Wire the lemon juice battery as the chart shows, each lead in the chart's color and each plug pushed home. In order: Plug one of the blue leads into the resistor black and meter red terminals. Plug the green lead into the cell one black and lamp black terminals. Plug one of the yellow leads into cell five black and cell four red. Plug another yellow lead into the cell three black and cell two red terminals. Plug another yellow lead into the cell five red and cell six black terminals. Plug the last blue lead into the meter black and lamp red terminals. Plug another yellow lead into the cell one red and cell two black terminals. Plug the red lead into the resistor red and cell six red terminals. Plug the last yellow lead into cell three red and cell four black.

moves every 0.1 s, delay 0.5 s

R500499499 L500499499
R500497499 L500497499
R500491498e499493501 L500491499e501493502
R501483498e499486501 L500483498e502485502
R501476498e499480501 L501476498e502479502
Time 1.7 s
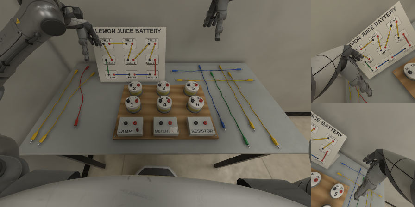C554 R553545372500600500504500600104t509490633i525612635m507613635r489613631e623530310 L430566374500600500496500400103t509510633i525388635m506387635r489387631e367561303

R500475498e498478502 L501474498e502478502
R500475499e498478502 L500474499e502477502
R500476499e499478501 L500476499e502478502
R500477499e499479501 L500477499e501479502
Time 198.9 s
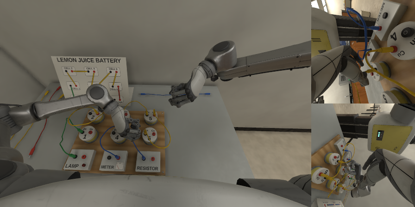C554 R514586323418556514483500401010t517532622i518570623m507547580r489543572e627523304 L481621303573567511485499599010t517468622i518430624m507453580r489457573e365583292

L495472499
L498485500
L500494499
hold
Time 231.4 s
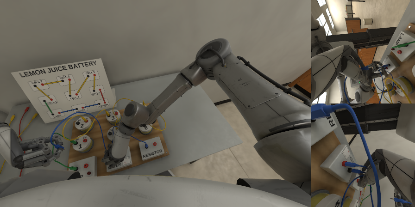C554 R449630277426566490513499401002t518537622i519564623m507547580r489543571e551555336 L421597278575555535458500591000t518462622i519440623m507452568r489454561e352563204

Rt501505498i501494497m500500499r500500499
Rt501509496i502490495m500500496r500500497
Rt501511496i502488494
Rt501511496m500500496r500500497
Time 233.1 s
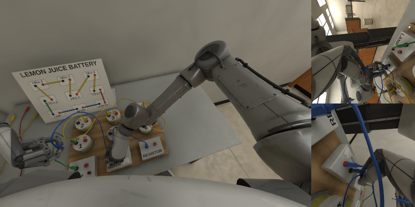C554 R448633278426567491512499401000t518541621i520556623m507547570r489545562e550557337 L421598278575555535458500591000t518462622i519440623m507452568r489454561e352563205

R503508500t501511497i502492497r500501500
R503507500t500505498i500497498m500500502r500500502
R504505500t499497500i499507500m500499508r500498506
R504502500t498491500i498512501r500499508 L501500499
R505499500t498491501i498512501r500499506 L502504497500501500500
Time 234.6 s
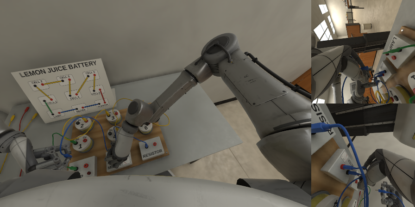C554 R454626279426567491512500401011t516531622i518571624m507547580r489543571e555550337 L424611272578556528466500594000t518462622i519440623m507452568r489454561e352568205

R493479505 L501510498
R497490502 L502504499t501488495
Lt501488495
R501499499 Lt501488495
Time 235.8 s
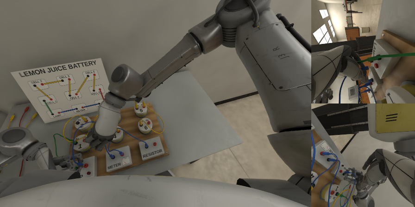C554 R447597286427567488515500401011t517532622i518570624m507547580r489543571e553525335 L425630269579556525470500595000t518462622i519440623m507452568r489454561e354576206

Lt501488496
L502500499t501488496
L503502499t501488496
L503503499t501488496
L502503499t501488495
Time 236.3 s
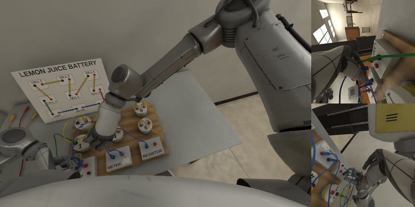C554 R447597286427567488515500401011t517532622i518570624m507547580r489543571e553525335 L425630269579556525470500595000t518462622i519440623m507452568r489454561e354576206

L501503499t501488495
L501504499t501488495
L501504499t501488496
L501504499t501488496
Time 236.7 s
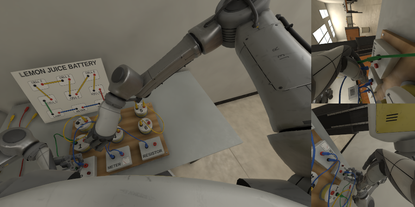C554 R447597286427567488515500401011t517532622i518570624m507547580r489543571e553525335 L425631269579556525470500595000t518462622i519440623m507452568r489454561e354577206

L500503499t501488496
L500503499t501488496
L499503499t501488496
L499503499t501488496
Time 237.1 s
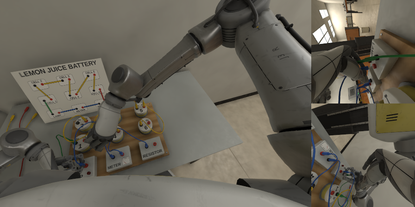C554 R447597286427567488515500401011t517532622i518570624m507547580r489543571e553525335 L425633269579556525470500595000t518462622i519440623m507452568r489454561e355578207

L499502500t501488495
Lt501488495
Lt501488495
Lt501488496
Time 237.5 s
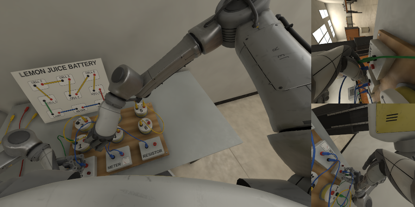C554 R447597286427567488515500401011t517532622i518570624m507547580r489543571e553525335 L425634269579556525470500595000t518462622i519440623m507452568r489454561e355579207

Lt501488496
Lt502480492i504518490m500500501
Lt503472486i506526482
L501501499t503471486
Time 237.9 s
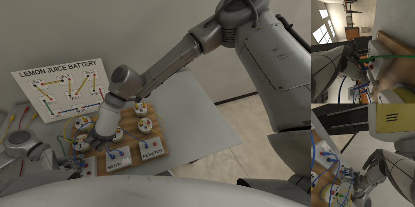C554 R447597286427567488515500401011t517532622i518570624m507547580r489543571e553525335 L424635270579556525470500595000t518462622i519440623m507452568r489454561e355579207

L501503499t503471486
L501505499t503472486i506526482m500499499
L502506499t503472486
L502507500t503472486
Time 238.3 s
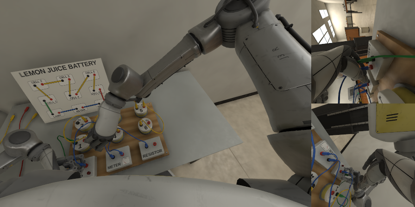C554 R447597286427567488515500401011t517532622i518570624m507547580r489543571e553525335 L424635270579556525470500595000t518462622i519440623m507452568r489454561e355579207

L501507500t503472486
L502507499t503472486
L502508499t503472486
L502509499t503472487
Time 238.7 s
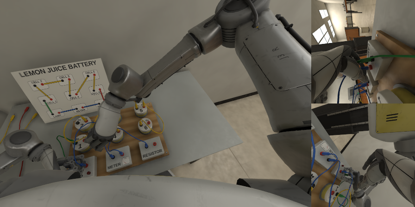C554 R447597286427567488515500401011t517532622i518570624m507547580r489543571e553525335 L424636270579556525470500595000t518461622i519440623m507452568r489454561e355579207

Lt503472487
Lt503472488
Lt503472488
Lt503472488
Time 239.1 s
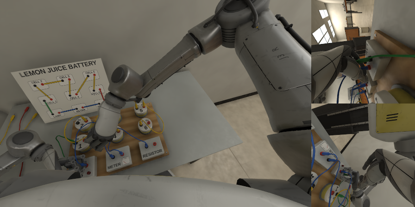C554 R447597286427567489515500401011t517532622i518570624m507547580r489543571e552525335 L425637270579556525470500595000t518461621i519441622m507451567r489454561e355581207

L501504499t503475489i505523485m500501501
L501501499t501486496i502512494m500500502r500501504
L502500499t500500501i500497500m500503508r500503507
L502500499t499505502i499492502m500502511r500501506
Lt499506501i499491501r500501506
R502499499 Lt499505501r500500505
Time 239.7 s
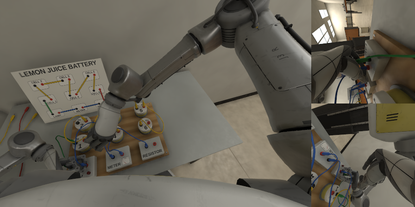C554 R447597286427567488515500401011t517532622i518570624m507547580r489543571e552525335 L425638270579557525470500595000t518461620i519441622m507451567r489454561e355581208

L501495499t499503500i499498500m499499502
L501489499i500501500r500500502
L501485499t500499500
L500483499
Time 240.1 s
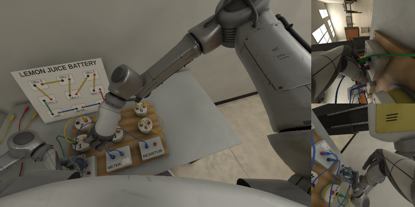C554 R447597286427567488515500401011t517532622i518570624m507547580r489543571e553525335 L425638270579557525470500595003t517464622i519435623m507454577r489456567e355581207

L499486499t500496500i500503500
L499493498t500498499i500502499
L499498499t501495498i501506498m500500498r500500498
Lt500498500i500502500m500500501r500500499
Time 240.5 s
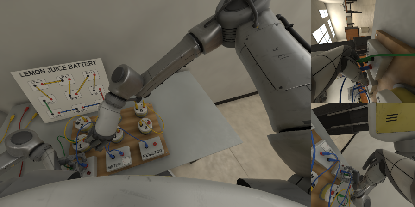C554 R447597286427567488515500401011t517532622i518570624m507547580r489543571e553525335 L425635270579556525470500595010t517468622i518431624m506453580r489456572e355580207

Lt500497500i500502500m501500500
Lt500501501i500499501m500500502r500500501
Lt500498501i500503501
Lt500496501i500504501
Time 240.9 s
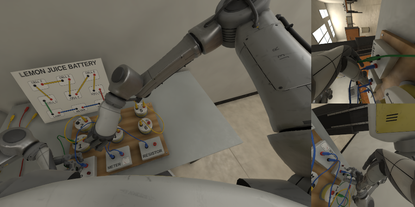C554 R447597286427567488515500401011t517532622i518570624m507547580r489543571e553525335 L424631270579556525470500595005t517465622i518433623m506453580r489456572e354576206

Li500505500
Lt501494500i501506500
Lt500499499i501506499
Lt500498499i500502499
Lt501493498i501506497m500500499r500500499
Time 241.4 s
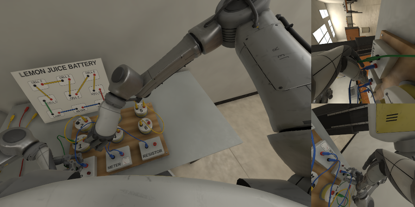C554 R447597286427567488515500401011t517532622i518570624m507547580r489543571e553525335 L424631270579556525470500595001t518462622i519436624m507453580r489456571e354576207

Lt501489496i501509495m500500496r500500497
Lt501487495i502511494
Lt501488495m500500496r500500497
L501501499t501489496m500500497r500500497
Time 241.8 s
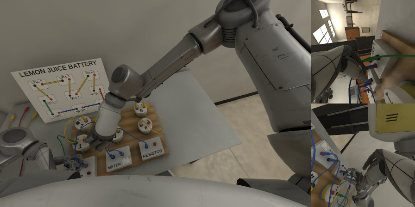C554 R447597286427567488515500401011t517532622i518570624m507547580r489543571e553525335 L424631270579556525470500595000t518459623i519440625m507453580r489456571e354576207

L501503499t501489496m500500497r500500497
L501506499t501489496m500500497r500500497
L501508499
L501509499t501488496m500500497r500499497
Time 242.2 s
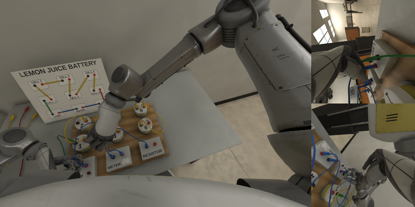C554 R447597286427567488515500401011t517532622i518570624m507547580r489543571e553525335 L424631270579556525470500595000t518458622i519441624m507453577r489456569e354576207

L501510499
L501511499t501488496m500500497r500499497
hold
Lt501488496i502510496m500499498r500499498
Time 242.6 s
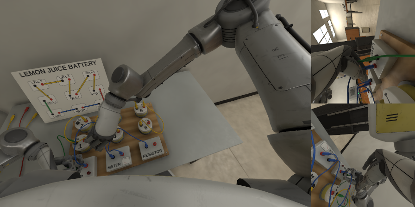C554 R447597286427567488515500401011t517532622i518570624m507547580r489543571e553525335 L424632270579556525470500595000t518458622i519441623m507453573r489456565e354577207

hold
L501510499500500500500
R500496499 Lt501490497i501508497r500499501
R500492499 L500509499t500498499i500501499m500500502r500501505
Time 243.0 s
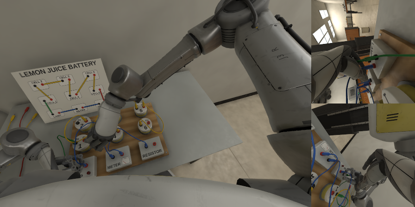C554 R446597286427567489515500401011t517532622i518570624m507547580r489543571e552525335 L424633270579556525470500595000t518458622i519441623m507453569r489455561e354578208

R500485499 L500507498t499507501i499492501m500501508r500502509
R500477499 L500504498t499509501i499490501m500501511r500501507
R501476499 L500498498t499508500i499491500r500501506
R502481498 L500492498t499505500i499496500m500500505
R503488498 L497489497t500502500
L491486496
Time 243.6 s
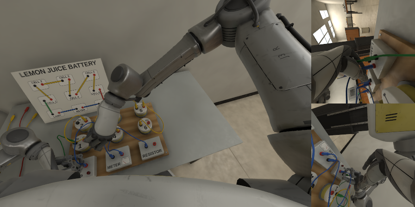C554 R446596286427567489515500401011t517532622i518570624m507547580r489543571e552524335 L424633270579556524471500596000t518459621i519441623m507452569r489454562e353578208

L486481495t500499500
L482474494
L483466495
L486458497
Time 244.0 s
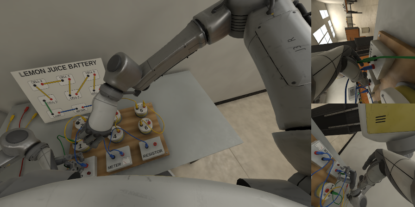C554 R447587286427567489515500401011t517532622i518570624m507547580r489543571e555518333 L424633270579556525470500595011t517469622i518430623m507453580r489456571e354577207

L489452498
L491449499
L492449500e501492495
L492451500e502503497
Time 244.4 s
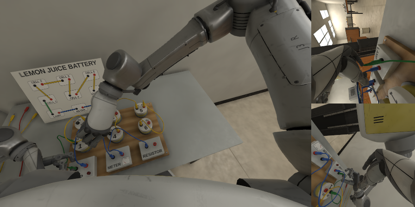C554 R447586286427567488515500401011t517532622i518570624m507547580r489543571e555517333 L418625268579556525470500595010t517468622i518430624m507453580r489456571e353569203

L493458499
L496471499
L499484499
L500492500
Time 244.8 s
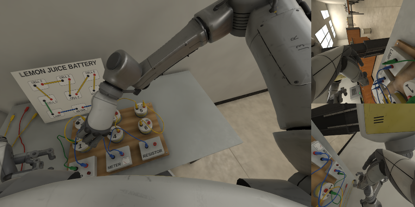C554 R447586286427567488515500401011t517532622i518570624m507547580r489543571e555517333 L412605267578557525470500595010t517468622i518430624m507453580r489456571e353559199

hold
hold
hold
B500501502
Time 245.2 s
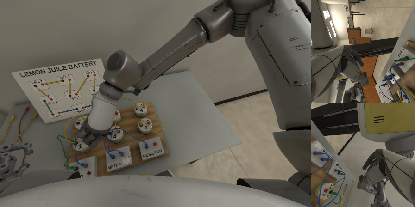C554 R447586286427567488515500401011t517532622i518570624m507547580r489543571e555517333 L409588267578557525470500595010t517468622i518430624m507453580r489456571e354559198

B500502509
B501505519
L500500498 B501508530
B501511540
